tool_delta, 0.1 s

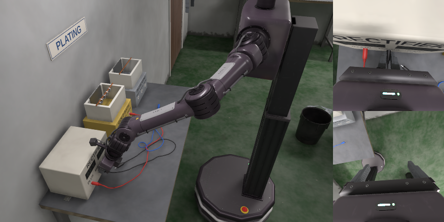R 133 479 1589, 0 100 0, 32 0 95, 110. L -278 870 708, -47 87 11, 23 0 97, 11. Base. Camera 925, -1 62 78, 100 1 0

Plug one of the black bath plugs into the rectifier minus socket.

R500500500500500500500 L499500500500501500517 B500500500
